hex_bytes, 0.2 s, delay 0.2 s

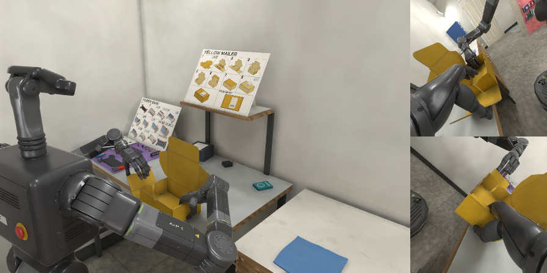R -70 705 1003, -11 99 10, -77 -15 62, 2, tips 18 43 121, 23 61 125, 4 60 124, -12 60 120, -28 59 109. L -314 627 1192, 27 93 -25, -68 37 63, 96, tips 15 12 123, 21 -106 124, 4 -106 125, -12 -107 121, -28 -105 102. Base. Camera 720, 0 34 94, 100 0 0

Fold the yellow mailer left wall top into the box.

800800800800800800FFF8008008008008008008008008008008008008008008008186607A375D805802000800800800800800800800800800800800800800800800800800800
